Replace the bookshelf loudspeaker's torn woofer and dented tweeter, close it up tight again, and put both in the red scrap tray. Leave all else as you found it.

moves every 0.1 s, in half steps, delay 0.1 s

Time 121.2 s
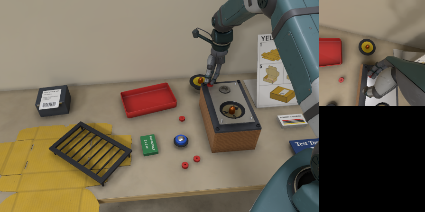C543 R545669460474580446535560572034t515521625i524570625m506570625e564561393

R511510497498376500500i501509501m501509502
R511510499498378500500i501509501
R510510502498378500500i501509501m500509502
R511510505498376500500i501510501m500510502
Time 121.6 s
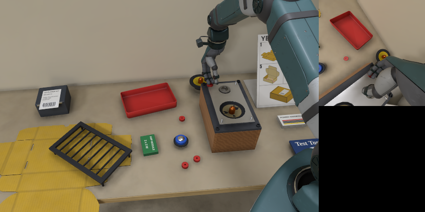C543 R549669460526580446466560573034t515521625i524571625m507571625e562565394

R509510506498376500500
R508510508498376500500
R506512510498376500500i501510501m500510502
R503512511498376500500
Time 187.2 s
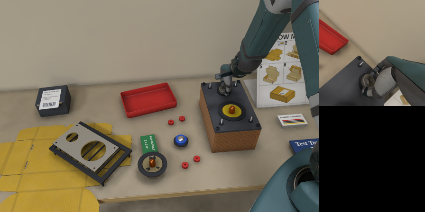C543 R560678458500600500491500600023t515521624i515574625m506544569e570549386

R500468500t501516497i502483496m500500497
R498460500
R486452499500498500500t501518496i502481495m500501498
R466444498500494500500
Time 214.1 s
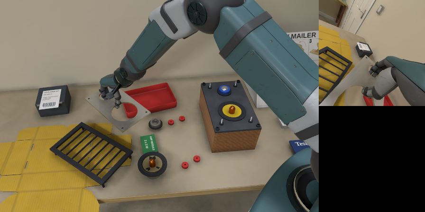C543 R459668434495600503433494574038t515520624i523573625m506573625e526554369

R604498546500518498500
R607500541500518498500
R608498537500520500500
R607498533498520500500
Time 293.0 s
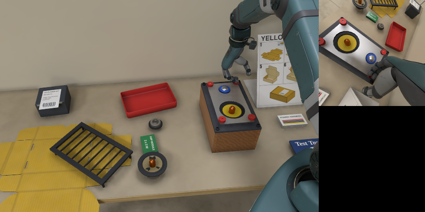C543 R576669465559580488422560515034t515521625i523570625m506570624e572564395

R500510494500624500500i501507501m500507502
R497510495498624500500
R497510495498624500500i501508502m500508503
R495510497500624500500
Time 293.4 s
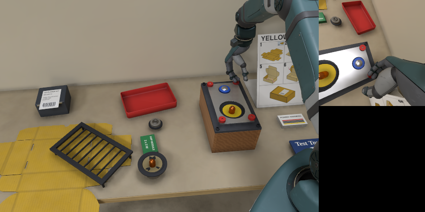C543 R575669462534580450455560566034t515521625i524570625m507570624e574565395

R495510497500624500500i501509502m500508503
R494510499498622500500m500509502
R494512500498622501500
R495512503498624501500i502510501m499509502
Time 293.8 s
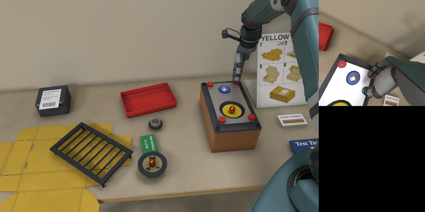C543 R571669462483580443523559577034t515521625i523570626m507571625e577562394

R495512503498624501500
R497512505498624501500i502511500
R497512505498624501500
R499512506498622501500i502511500m500510502
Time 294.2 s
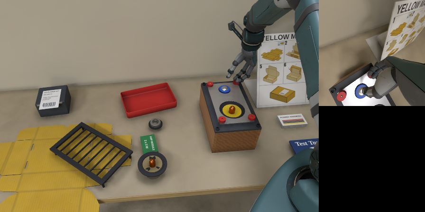C543 R569669465442580485577560522035t515521625i524571625m506571625e577558392

R500512506498624501500
R502512507498624501500i502510501
R503512505498624501500
R505512505498624500500
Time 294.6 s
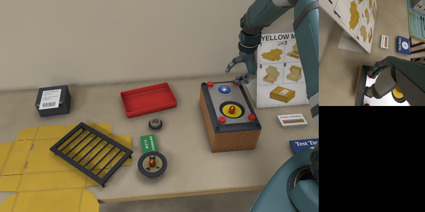C543 R569669468451580536565560454036t515521625i524572625m506572625e575556391

R505510503498614500500m500510503
R504498501500574500500m501510503
R501488496500522500500
R500490494500458500500i500507501
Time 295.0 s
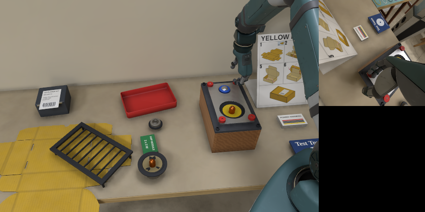C543 R571668470481580557525560424039t515521625i525575625m506575626e573555390

R499494496500408500500i499501501m500503500
R499498498500384500500i499493500m500495498
R497500497500380500500i499491499m500492498
R497502495500380500500m500493498
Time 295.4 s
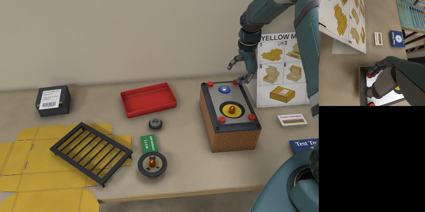C543 R570667468450580534566560455042t515521625i524577626m507578627e575554390

R498500493500378500500
R500500494500378500500
R499500496502386500500
R501500496500430500500
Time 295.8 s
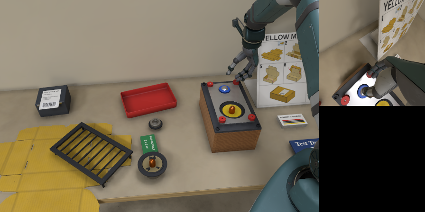C543 R569667465442580483577560523037t515521625i524573625m507573625e577556391

R500500498500474500500
hold
hold
R500500498500452500500
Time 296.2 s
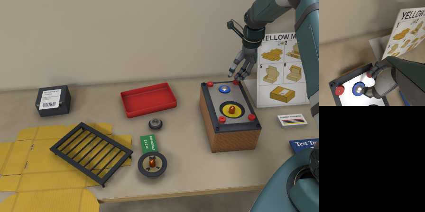C543 R569667464447580471570560538037t515521625i524573625m507573625e577558392

R503500497500402500500
R505500497500382500500
R505500497500380500500
R504500499500380500500
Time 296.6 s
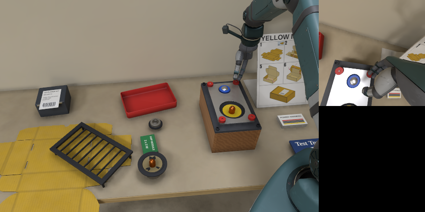C543 R571667463477580444530560574037t515521625i524573625m507573625e577561393

R504500499500378500500
R506500501500378500500
R506500501500380500500
R506500501500380500500
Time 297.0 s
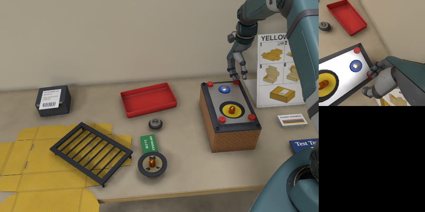C543 R574667463529580448461560570037t515521625i524573625m507573625e575564395

R503500503500380500500
R501500504500380500500
R503500505500378500500
R501500504500380500500
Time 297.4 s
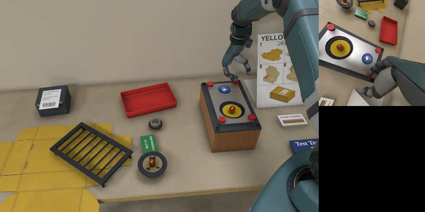C543 R576667465559580490421560513037t515521625i524573625m507573625e572563394

R499498506500380500500
R497500505500380500500
R497500505500380500500
R497502503498380500500
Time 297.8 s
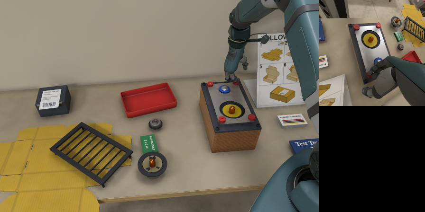C543 R575667468545580540440560447037t515521625i524573625m507573625e571559392

R497506503498388500500
R497514503500428500500
R499520504500482500500
R501516502500546500500
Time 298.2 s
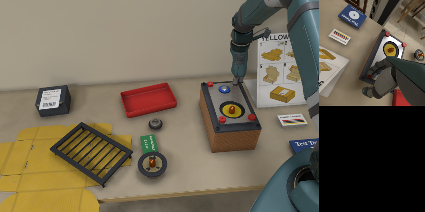C543 R574669470512580559484560422036t515521625i524572625m507572625e572557391

R506510501500594500500
R506510501500618500500
R507510498500624500500i500504501m500503502
R507508498502624500500
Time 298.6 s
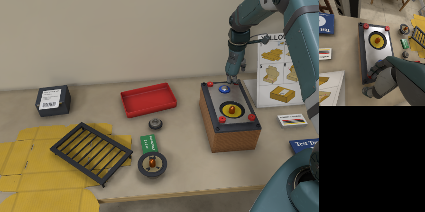C543 R575670468546580538439560448033t515521625i523569625m507570624e571560393

R505508495502624500500i501505501m499505502
R503510495500624500500i501505501m499505502
R503510495500624500500i501506501
R501510494500622500500m500506502
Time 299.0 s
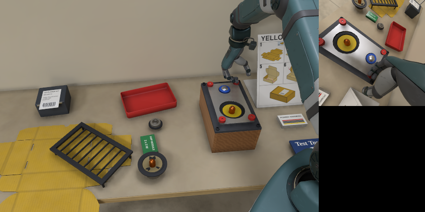C543 R576670465559580488422560515034t515521625i523570625m506570624e572564395

R500510494500622500500i501507502
R500510494500624500500m500507503
R497510495500624500500i501508501
R495510495500624500500
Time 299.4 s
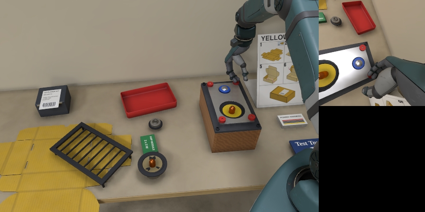C543 R575669462534580451455560566034t515521625i524570626m506571625e574565395

R495512497498624500500i501509501m500507502
R494510499498624501500i501509501m500508502
R496510501498624501500
R495512503498624501500i501510501m500509502
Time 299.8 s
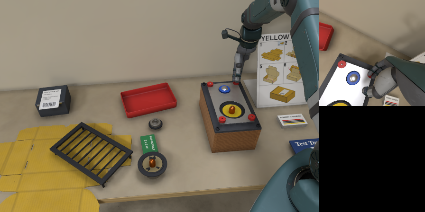C543 R571669462476580446531559574034t515521625i524571625m506571625e576562394

R495512503498624501500
R497512503498624501500
R497512505498624501500
R499512506498624501500i502511501m500510502
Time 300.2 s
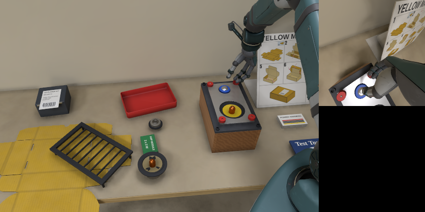C543 R569669465442580485577560522035t515521625i523571625m506571625e577558392

R499512506498624501500
R500512506498624501500
R502512507498624501500
R505512505498624500500
